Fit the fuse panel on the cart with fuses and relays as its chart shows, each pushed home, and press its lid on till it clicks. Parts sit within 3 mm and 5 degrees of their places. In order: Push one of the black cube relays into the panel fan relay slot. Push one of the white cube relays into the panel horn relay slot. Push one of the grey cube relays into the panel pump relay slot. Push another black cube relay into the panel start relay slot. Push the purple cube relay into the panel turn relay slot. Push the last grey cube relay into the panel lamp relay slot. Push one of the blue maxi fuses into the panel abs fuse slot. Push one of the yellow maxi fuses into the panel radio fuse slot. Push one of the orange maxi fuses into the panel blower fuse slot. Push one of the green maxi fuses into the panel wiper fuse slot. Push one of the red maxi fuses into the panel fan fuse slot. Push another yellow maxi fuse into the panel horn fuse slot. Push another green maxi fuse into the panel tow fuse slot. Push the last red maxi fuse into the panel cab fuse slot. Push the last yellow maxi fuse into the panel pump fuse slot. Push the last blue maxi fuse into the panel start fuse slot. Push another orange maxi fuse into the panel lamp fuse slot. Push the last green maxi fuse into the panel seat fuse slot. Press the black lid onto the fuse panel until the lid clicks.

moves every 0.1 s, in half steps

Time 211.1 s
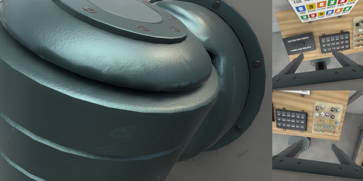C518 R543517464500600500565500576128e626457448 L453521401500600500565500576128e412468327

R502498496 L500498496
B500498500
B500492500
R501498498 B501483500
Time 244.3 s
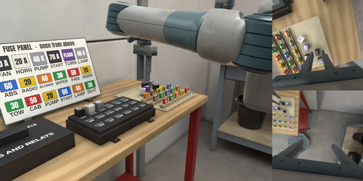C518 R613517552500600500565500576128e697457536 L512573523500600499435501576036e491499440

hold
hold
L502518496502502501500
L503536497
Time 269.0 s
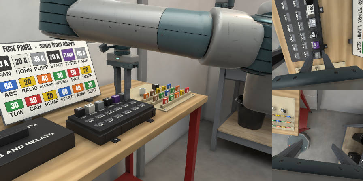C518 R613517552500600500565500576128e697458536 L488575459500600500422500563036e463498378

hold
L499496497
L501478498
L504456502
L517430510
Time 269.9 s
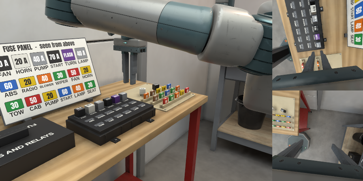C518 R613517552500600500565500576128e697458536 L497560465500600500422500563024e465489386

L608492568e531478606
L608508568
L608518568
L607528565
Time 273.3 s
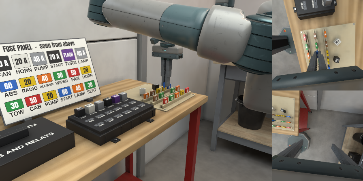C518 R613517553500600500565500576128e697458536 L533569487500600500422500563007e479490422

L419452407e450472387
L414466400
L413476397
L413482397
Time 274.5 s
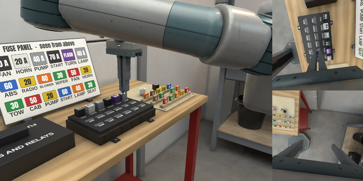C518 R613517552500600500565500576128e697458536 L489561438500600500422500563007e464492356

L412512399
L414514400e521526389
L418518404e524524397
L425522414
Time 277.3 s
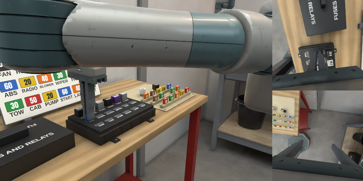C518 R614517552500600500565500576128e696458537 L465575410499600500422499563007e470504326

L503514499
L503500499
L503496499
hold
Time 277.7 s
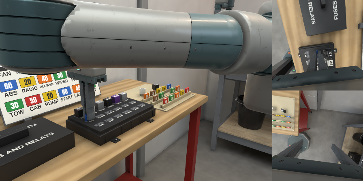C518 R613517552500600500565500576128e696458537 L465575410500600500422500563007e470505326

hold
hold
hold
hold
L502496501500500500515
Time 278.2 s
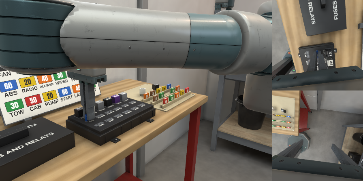C518 R613517552500600500565500576128e697458536 L465575410500600500422500563007e470504326

hold
L503496499
hold
L503488499e500490500
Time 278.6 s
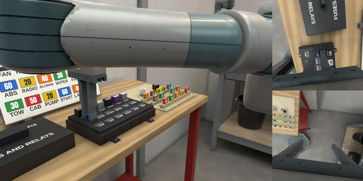C518 R613517552500600500565500576128e697458537 L465575411500600500422500563022e470504326

L503470499e501480503
L512448517e495474515
L533434543e486466546
L554436575500500500503e476460577
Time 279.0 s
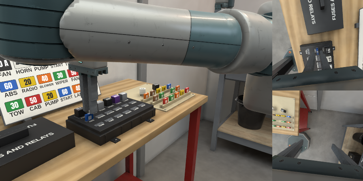C518 R613517552500600500565500576128e696458536 L466570412500600500422500563022e469501328

L570452597
L579468608
L583480612
L585490613
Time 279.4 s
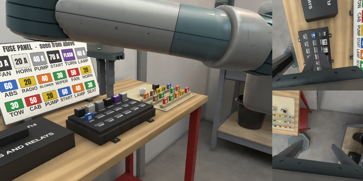C518 R613517552500600500565500576128e696458536 L478562430500600499422500563025e465494346

L584496615503502499500e489476637
L584500615
L583502614
L583506612
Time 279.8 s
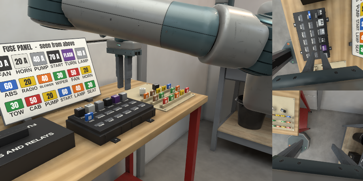C518 R613517552500600500565500576128e697458536 L490561447500600500422500563025e463491370

L583508612
L583512612e526492643
L583514612
L583518614
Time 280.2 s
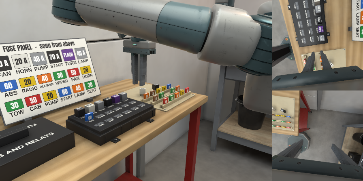C518 R613517552500600500565500576128e697458536 L506563469500600500423500563025e467489394

L582520611
L579522608
L575524602
L567526589
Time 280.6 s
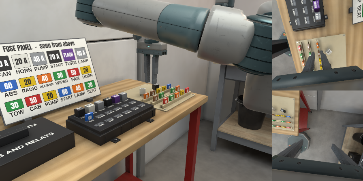C518 R613517553500600500565500576128e697458536 L518567485500600500423500563025e475491415

L556528576
L540528553
L525526531
L511520514
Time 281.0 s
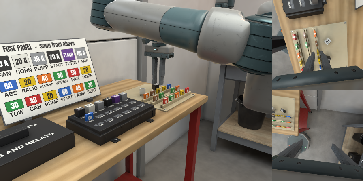C518 R613517553500600500565500576128e697458536 L527572498500600500423500563025e481495427

hold
hold
hold
hold
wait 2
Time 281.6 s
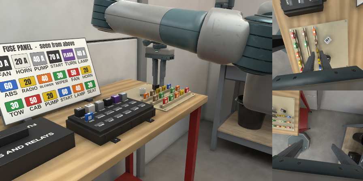C518 R613517552500600500565500576128e697458536 L528574499500600500423500563025e481496428

L500498496
hold
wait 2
L499518497e502508505
L500534496e503514508
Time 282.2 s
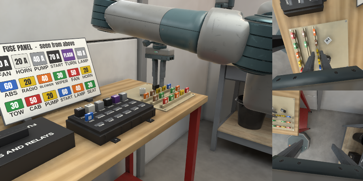C518 R613517552500600500565500576128e697458536 L528575499500600500423500563025e481496428

L502544496500498500500e501522507
L502540496
hold
L501512498500500500500
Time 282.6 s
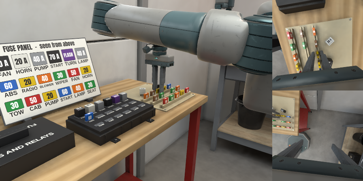C518 R613517552500600500565500576128e697458536 L528581499500600500422500563025e481499429

hold
L500500496500500500475
hold
hold
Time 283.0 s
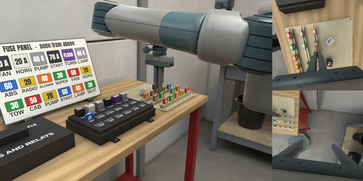C518 R613517552500600500565500576128e697458536 L528582499500600500422500563007e481500429

hold
L501494498
L501480498
L498458495
L487432481
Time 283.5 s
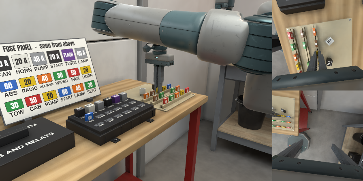C518 R613517552500600500565500576128e697458536 L528579499500600500422500563007e481498428

L473412462
L455414434
L441428412
L430450396
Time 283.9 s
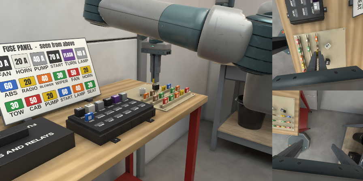C518 R613517552500600500565500576128e697458536 L522566490500600501422500563007e476490418

L427464390
L426476388e457490382
L424484387e461494377
L422490386e467498373
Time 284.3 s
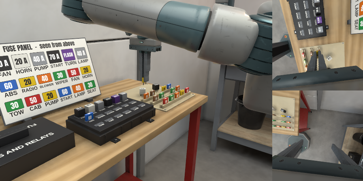C518 R613517552500600500565500576128e697458536 L509561472500600501422500563007e468488397

L422494386
L423498384
L423502384
L422506386
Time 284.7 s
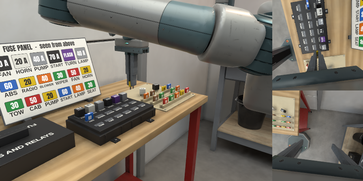C518 R613517552500600500565500576128e697458536 L496561454500600501422500563007e464490374

L424510387e497522369
L424512387e505524373
L426516388e511524373
L429518394e515530384
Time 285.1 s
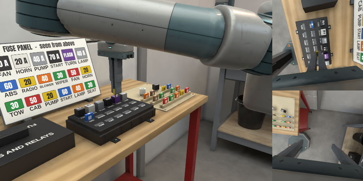C518 R613517552500600500565500576128e697458537 L483563435501600501422500563007e464494351

L436522403e518528396
L446526421497502501500e516528421
L458530437e514522440
L475530463
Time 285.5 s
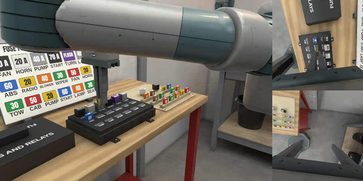C518 R613517552500600500565500576128e697458536 L473567421501600500423500563007e467499336

L489526482
L498516495
hold
hold
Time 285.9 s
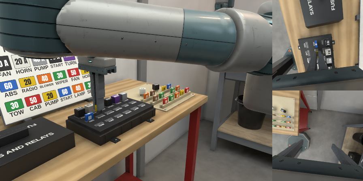C518 R613517552500600500565500576128e697458537 L471571419500600499423500563007e467501334

hold
L502504496502498501500
L500510496
L500518496
L501524498
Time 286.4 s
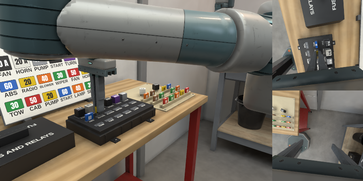C518 R613517552500600500565500576128e697458537 L471572418500600500422500563007e467501333

L500528500
L501530498
L501532498
L501536498
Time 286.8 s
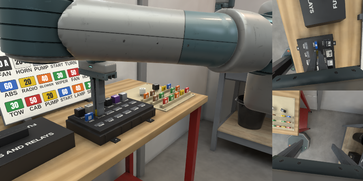C518 R614517552500600500565500576128e696458537 L471575418499600500422499563007e467503333

L501532498
L501528498
L501514498
L501500498
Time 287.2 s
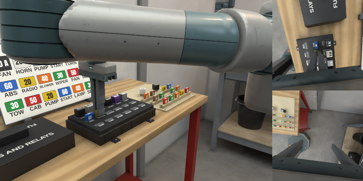C518 R614517552500600500565500576128e696458537 L471576418499600500422499563007e467503333

L501496498
hold
hold
hold
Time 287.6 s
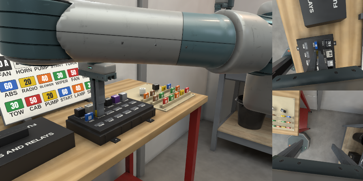C518 R613517552500600500565500576128e696458536 L471576418500600500422500563007e467503334

hold
hold
L501496498500500500515
hold
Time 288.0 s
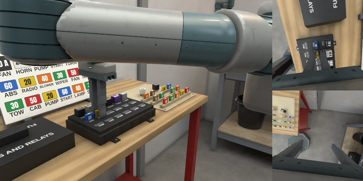C518 R613517552500600500565500576128e697458536 L471575418500600500422500563022e467503333

hold
hold
L503490499
L503474499
L510452511
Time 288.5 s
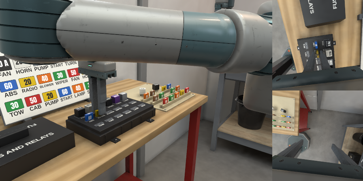C518 R613517552500600500565500576128e697458536 L471573418500600500422500563022e467503333

L523432532e493464536
L541430560500500500503e486454566
L557444583e481456595
L568464597e481464614
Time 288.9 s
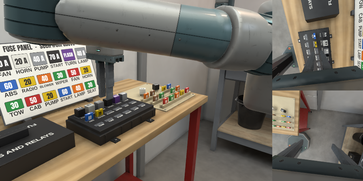C518 R613517552500600500565500576128e696458536 L478563428500600500422500563025e466496342

L573482605e484472624
L574492608e488478628
L575502606e494484631
L575508606e499492633
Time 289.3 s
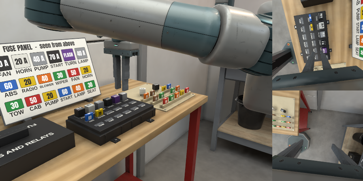C518 R613517552500600500565500576128e696458536 L490562446500600499422500563025e463492363

L575514606e506492632
L575518606502502501500
L574524604
L569526599
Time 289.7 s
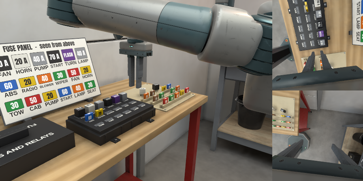C518 R613517552500600500565500576128e697458536 L502565465500600499422500563025e465491386

L564528592
L553530577
L545532562
L531530543
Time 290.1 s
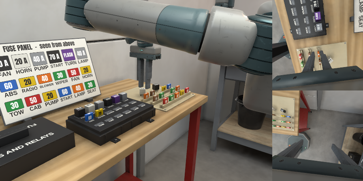C518 R613517553500600500565500576128e697458536 L511570478499600499422500563025e469493403

L518528523
L509522509
hold
hold
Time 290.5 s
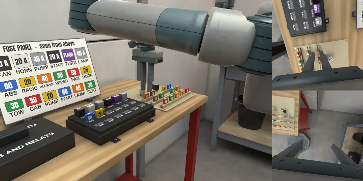C518 R613517552500600500565500576128e697458536 L513574480500600500422500563025e470496407

hold
hold
L500516500
L500534500e499518506
L500544500501498498500e499522506
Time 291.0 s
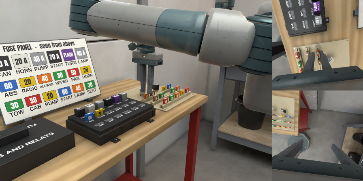C518 R613517552500600500565500576128e697458536 L513577480500600500423500563025e470497408

L500540500e499524506
L501524498
hold
hold
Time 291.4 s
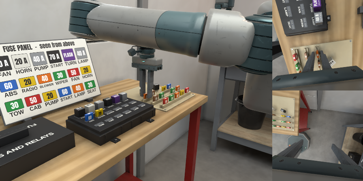C518 R613517552500600500565500576128e697458536 L513581481500600500422500563025e470500408

L499500497500500500475
hold
hold
L502498496
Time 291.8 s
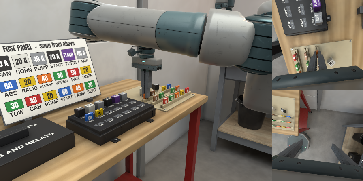C518 R613517552500600500565500576128e697458536 L513582481500600500422500563007e470500408

L502496496
L502482496
L498464495
L484448473
L466440445
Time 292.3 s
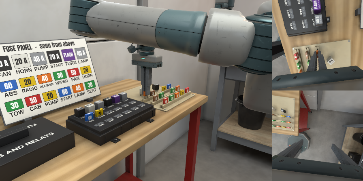C518 R613517553500600500565500576128e697458536 L512577480500600500422500563007e470498407

L447444417
L438456400e473476389
L432466393
L431474390
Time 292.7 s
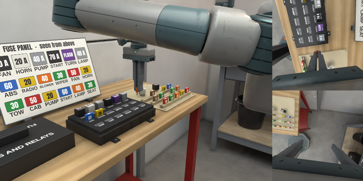C518 R613517552500600500565500576128e697458536 L503569465500600501422500563007e465493389

L431480390
L432484388
L430488387e497508371
L430490387e504504370
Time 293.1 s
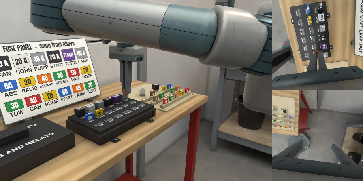C518 R613517552500600500565500576128e697458536 L491567447500600501422500563007e463494366

L435496396
L442502406
L453512424
L465520442
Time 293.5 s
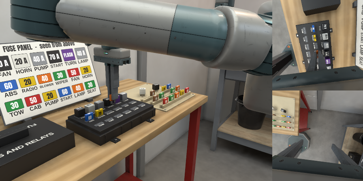C518 R613517552500600500565500576128e697458536 L481567431501600501422500563007e464496347

L479524464
L490522482
L499514493
L501508498
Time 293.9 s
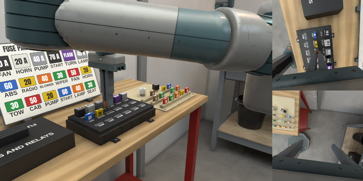C518 R613517552500600500565500576128e697458536 L478570427500600500422500563007e465499343

hold
hold
hold
L503502499
L503506499
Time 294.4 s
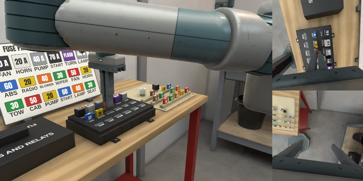C518 R613517552500600500565500576128e697458536 L478571427500600500422500562007e465499343

L503516499
L501522498
L501528498
L501530498
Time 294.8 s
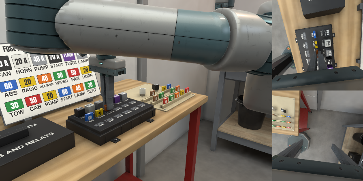C518 R613517552500600500565500576128e697458536 L478574427500600500422500563007e465501343

L501532498
L501534498
L501530498
L501528498
